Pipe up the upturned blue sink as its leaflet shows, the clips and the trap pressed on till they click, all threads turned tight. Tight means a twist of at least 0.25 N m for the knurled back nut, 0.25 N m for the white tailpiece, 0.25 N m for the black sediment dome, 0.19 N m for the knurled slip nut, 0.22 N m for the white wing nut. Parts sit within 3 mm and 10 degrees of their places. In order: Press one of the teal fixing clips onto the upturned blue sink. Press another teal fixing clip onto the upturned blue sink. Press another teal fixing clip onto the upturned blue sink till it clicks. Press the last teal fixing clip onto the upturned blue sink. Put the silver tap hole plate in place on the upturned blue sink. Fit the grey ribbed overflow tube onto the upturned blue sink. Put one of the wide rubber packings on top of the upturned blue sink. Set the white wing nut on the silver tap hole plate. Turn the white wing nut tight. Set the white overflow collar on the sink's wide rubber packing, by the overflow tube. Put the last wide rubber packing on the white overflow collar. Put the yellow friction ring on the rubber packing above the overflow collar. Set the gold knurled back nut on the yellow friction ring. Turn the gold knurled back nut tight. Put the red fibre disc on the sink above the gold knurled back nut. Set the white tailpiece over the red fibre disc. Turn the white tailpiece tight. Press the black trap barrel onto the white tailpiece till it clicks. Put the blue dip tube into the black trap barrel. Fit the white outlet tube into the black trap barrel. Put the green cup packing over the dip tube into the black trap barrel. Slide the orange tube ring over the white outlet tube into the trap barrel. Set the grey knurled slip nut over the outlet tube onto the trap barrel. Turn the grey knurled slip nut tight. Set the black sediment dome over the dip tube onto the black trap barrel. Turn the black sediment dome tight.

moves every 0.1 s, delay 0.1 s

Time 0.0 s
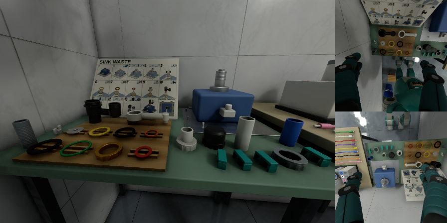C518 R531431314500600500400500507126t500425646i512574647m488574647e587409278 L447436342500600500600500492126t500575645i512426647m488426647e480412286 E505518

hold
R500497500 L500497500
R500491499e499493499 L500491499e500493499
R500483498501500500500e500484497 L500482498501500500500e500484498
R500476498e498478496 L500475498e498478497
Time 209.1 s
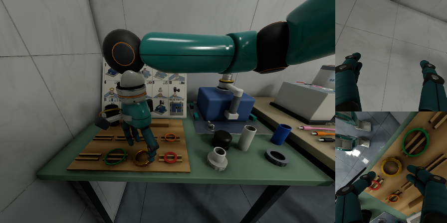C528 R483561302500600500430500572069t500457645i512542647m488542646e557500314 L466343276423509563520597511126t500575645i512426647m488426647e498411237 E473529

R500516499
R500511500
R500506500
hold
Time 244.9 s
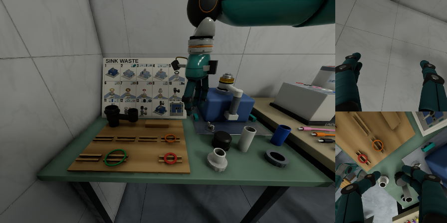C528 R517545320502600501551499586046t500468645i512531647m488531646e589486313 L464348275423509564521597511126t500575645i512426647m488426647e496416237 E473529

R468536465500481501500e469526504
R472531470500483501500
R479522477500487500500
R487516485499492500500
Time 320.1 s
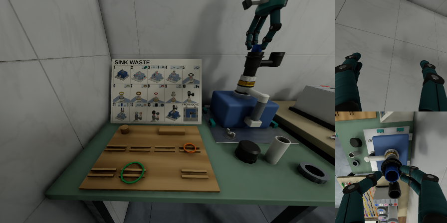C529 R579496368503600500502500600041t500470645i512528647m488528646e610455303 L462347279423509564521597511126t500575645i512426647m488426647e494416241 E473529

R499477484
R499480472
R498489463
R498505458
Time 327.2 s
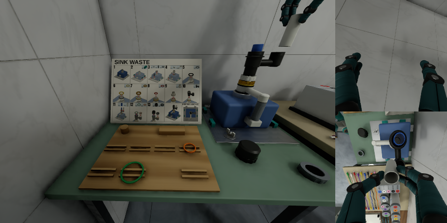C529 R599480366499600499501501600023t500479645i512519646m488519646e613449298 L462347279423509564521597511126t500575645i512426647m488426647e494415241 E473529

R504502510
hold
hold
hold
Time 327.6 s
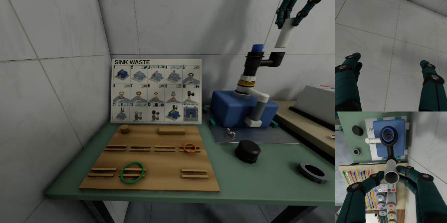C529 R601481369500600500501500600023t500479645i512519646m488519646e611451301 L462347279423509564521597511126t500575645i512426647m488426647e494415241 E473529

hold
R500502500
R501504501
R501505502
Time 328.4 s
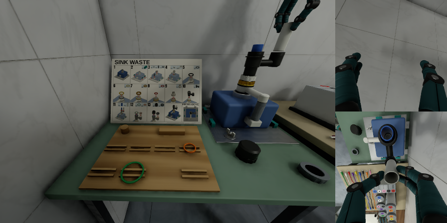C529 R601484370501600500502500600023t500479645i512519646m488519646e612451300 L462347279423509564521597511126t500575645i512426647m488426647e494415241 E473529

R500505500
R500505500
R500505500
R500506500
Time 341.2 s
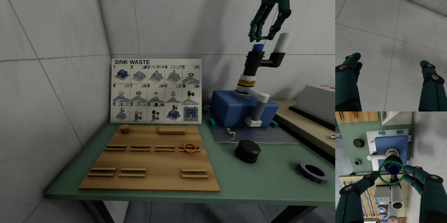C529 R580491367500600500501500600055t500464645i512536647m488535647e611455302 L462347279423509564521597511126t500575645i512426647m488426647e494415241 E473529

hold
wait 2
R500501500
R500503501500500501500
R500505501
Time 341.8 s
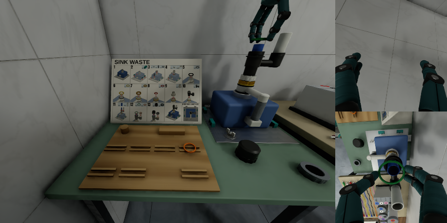C529 R580492367500600500501500600055t500464645i512536647m488535647e611455302 L462347279423509564521597511126t500575645i512426647m488426647e494415241 E473529

R500506501
R500506501500500501500
R501506501
R501505501
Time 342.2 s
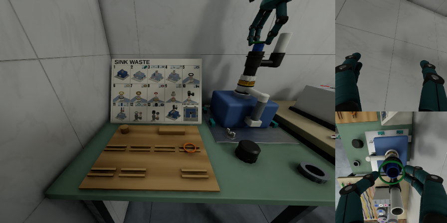C529 R580494368498600500502500600055t500464645i512536647m488535647e612456302 L462347279423509564521597511126t500575645i512426647m488426647e494415241 E473529

R500505501500500501500e501498499
R500506501e501498499
R500505501
R500506501500500501500
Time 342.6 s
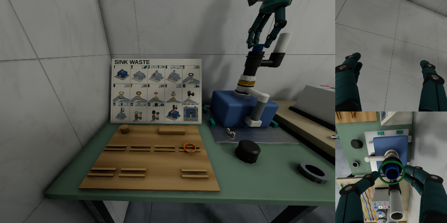C529 R580497368498600500502500600055t500464645i512536647m488535647e612455301 L462347279423509564521597511126t500575645i512426647m488426647e493415241 E473529

R500505501
R500505500
R500506500
R500506500
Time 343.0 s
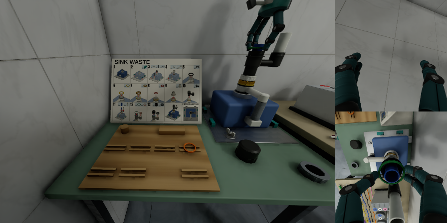C529 R580499368497600500502500600055t500464645i512536647m488535647e612456301 L462347279423509564521597511126t500575645i512426647m488426647e493415241 E473529

R500505500
R500504500
R500505500
R500505500
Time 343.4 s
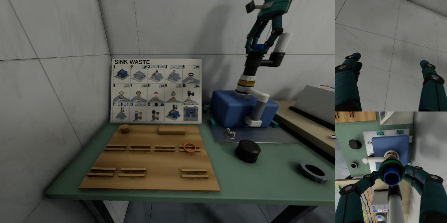C529 R580501368497600500502500600055t500464645i512536647m488535647e613456301 L462347279423509564521597511126t500575645i512426647m488426647e493415241 E473529

R500506500
R500506500
R499506500
R499505500
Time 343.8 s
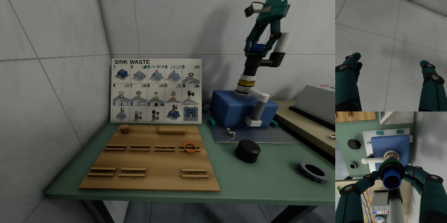C529 R580504368497600500502500600054t500464645i512536647m488535647e613457300 L462347279423509564521597511126t500575645i512426647m488426647e493415241 E473529

R500504500
R500500500
hold
hold
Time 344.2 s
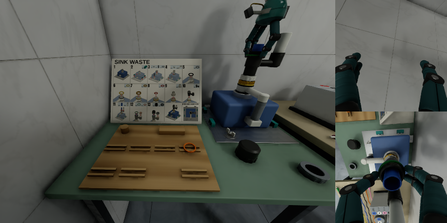C529 R580504368497600500502500600054t500464645i512536647m488535647e613457301 L462347279423509564521597511126t500575645i512426647m488426647e493415241 E473529

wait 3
Rt500502500m500497499
Rt500501500i500499500m500499500
Rt500499500i500501500m500501500
Rt500498500i500502500m500502500
Rt500497500i500503500m500503500
Rt500496500i500504500m500504500
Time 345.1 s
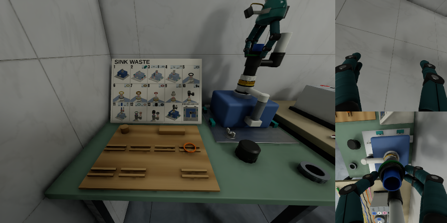C529 R580504368497600500502500600058t500462645i512538647m488537647e613457300 L462347279423509564521597511126t500575645i512426647m488426647e493415241 E473529

Rt500495500i500504500m500505500
hold
hold
hold
hold
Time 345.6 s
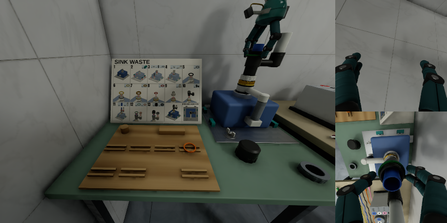C529 R580504368497600500502500600067t500457645i512541647m488542647e613457300 L462347279423509564521597511126t500575645i512426647m488426647e493415241 E473529

R500496500
R500490500t500502500i500498500m500498500
R497484500500497500500t500505500i500495500m500495500
R492483501500493500500t500505500
R483490502500487500500t500505500i500495500m500495500
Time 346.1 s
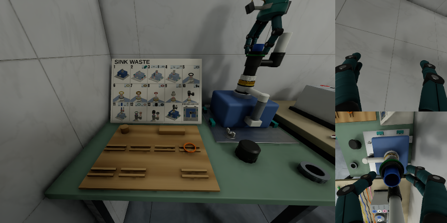C529 R579499368497600500498500600062t500460645i512539647m488539647e611456302 L462347279423509564521597511126t500575645i512426647m488426647e493415241 E473529

R475499503500480500500t500505500i500495500m500495500
R469511501500474499500t500505500i500495500m500495500
R466520498500470499500t500503500i500497500m500497500
R467526492501468500500t500501500m500499500
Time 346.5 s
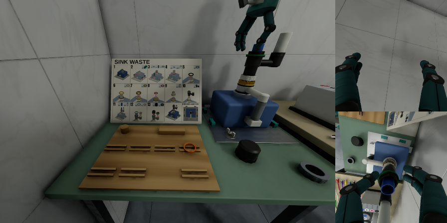C529 R568501369497600500467500594050t500466645i512533647m488534647e606461307 L462347279423509564521597511126t500575645i512426647m488426647e493415241 E473529

R470528485501468500500i500499500m500499500
R474529479501468500500
R476529475500468500500
R477529474500468500500
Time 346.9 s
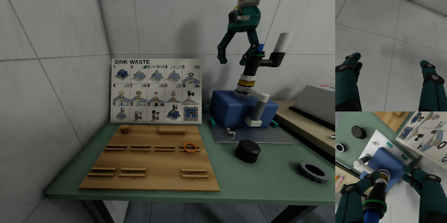C529 R555513361498600500426498568049t500466645i512532647m488533647e607465307 L462347279423509564521597511126t500575645i512426647m488426647e493415241 E473529

R476530473500468500500e503507498
R476530473500468500500
R477529474500468500500
R477530474500468500500
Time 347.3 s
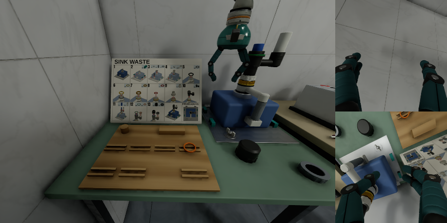C529 R545526349499600500403499525049t500466645i512532647m488533647e607470307 L462347279423509564521597511126t500575645i512426647m488426647e493415241 E473529

R477530473500468500500
R477530473500469500500
R476529474500469500500
R476529474500468500500
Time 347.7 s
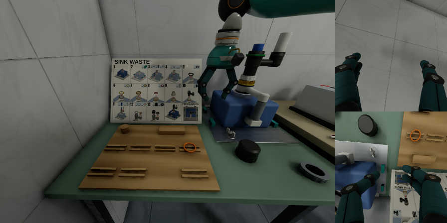C529 R535539338499600500403499477049t500466645i512532647m488533647e604478309 L462347279423509564521597511126t500575645i512426647m488426647e493415241 E473529

R477529474500468500500
R477530473500468500500
R477530473500468500500
R478528475500470500500
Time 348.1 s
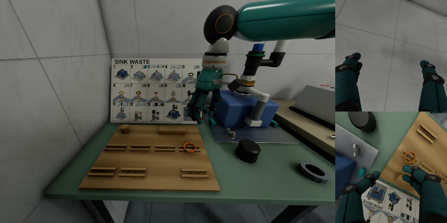C529 R524552326499600500425499434049t500466645i512532647m488533647e597488311 L462347279423509564521597511126t500575645i512426647m488426647e493415241 E473529

R481524478500474500500
R485518484499480500500
R490512489499487500500
R495506494500493500500
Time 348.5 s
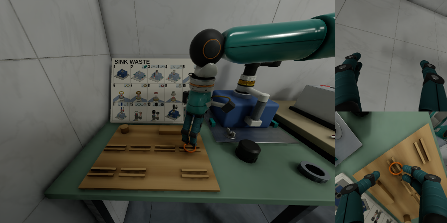C529 R517561317499600499453499412049t500466645i512532647m488533647e591494312 L462347279423509564521597511126t500575645i512426647m488426647e493415241 E473529

hold
R500500500
hold
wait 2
R500502500500499500500
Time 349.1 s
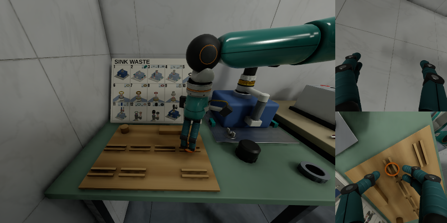C529 R516562316499600499457499410049t500466645i512532647m488533647e591494312 L462347279423509564521597511126t500575645i512426647m488426647e493415241 E473529

R499504500500496500500
R499505500500494500500
R499505501500494499500
R499506501500494499500
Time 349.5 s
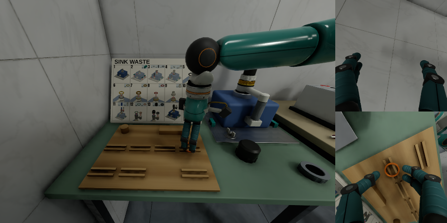C529 R516564316500600499463499407049t500466645i512532647m488533647e590495312 L462347279423509564521597511126t500575645i512426647m488426647e493415241 E473529

R498506500500494500500
R498506500500494500500
R499506500500495500500
R500505500
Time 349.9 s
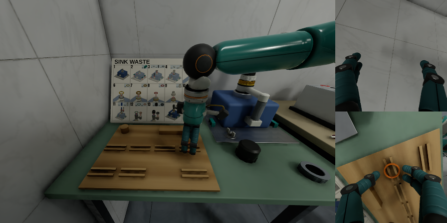C529 R515567316500600499471499404049t500466645i512532647m488533647e589496312 L462347279423509564521597511126t500575645i512426647m488426647e493415241 E473529

R500506500
R500506500
R500505500
R500505500
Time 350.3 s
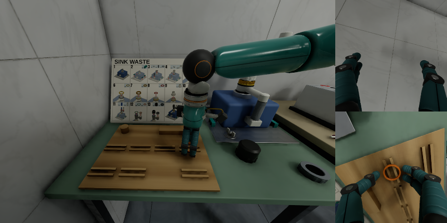C529 R515569316500600499472499404049t500466645i512532647m488533647e589497312 L462347279423509564521597511126t500575645i512426647m488426647e493415241 E473529

R500505500
R500505500
R500500500
hold
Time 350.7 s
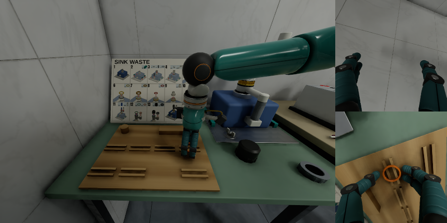C529 R515570316500600499472499404049t500466645i512532647m488532646e589498312 L462347279423509564521597511126t500575645i512426647m488426647e493415241 E473529

hold
hold
hold
Rm500499500
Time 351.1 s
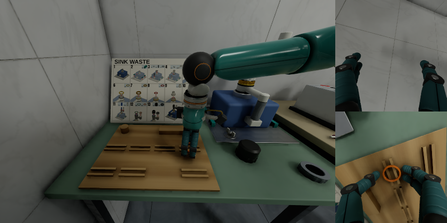C529 R515570316500600499472499404049t500466645i512532647m488532647e589498312 L462347279423509564521597511126t500575645i512426647m488426647e493415241 E473529

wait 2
Rt500505500i500495500m500495500
hold
Rt500505500i500495500m500495500
Rt500505500i500495500m500495500
Rt500505500i500495500m500495500
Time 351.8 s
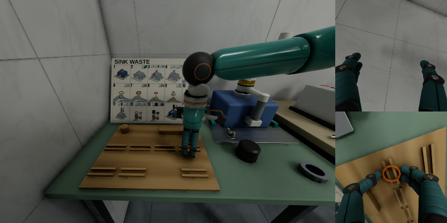C529 R515570316500600499472499404039t500472645i512527647m488528647e589498312 L462347279423509564521597511126t500575645i512426647m488426647e493415241 E473529

Rt500505500i500495500m500495500
Rt500502500i500498500m500499500
R500501501t500504499i500497499m500498499
hold
hold
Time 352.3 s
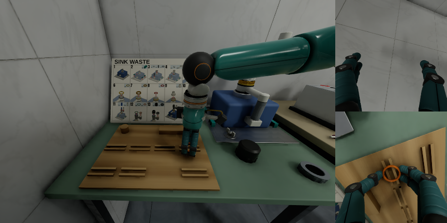C529 R515570316500600499472499404035t500474646i512525647m488526647e589498312 L462347279423509564521597511126t500575645i512426647m488426647e493415241 E473529

Rt500503499
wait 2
R501496500
R503490501
R508480505
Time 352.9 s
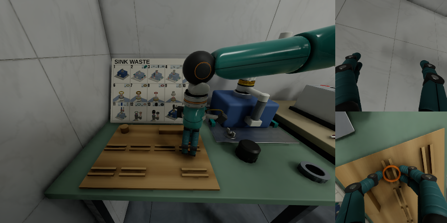C529 R516568317500600499472499404035t500474646i512525647m488526646e590497312 L462347279423509564521597511126t500575645i512426647m488426647e493415241 E473529

R514470509
R523461513
R530455517
R534453520
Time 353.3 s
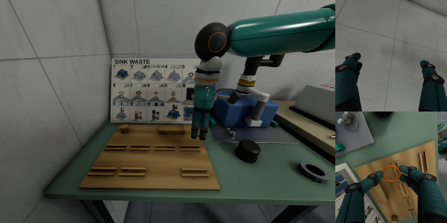C529 R525552322500600500472500404035t500474646i512525647m488526646e599484311 L462347279423509564521597511126t500575645i512426647m488426647e493415241 E473529

R535452521499500501500
R535452521
R535453521
R535453521
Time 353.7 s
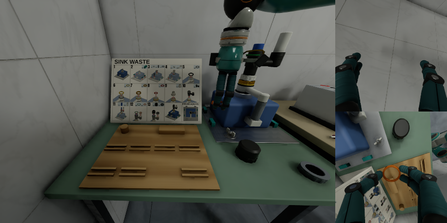C529 R540531332499600499472499404035t500474646i512525647m488526646e610466304 L462347279423509564521597511126t500575645i512426647m488426647e493415241 E473529

R535453521
R535453520
R536453520500500501500
R536453521
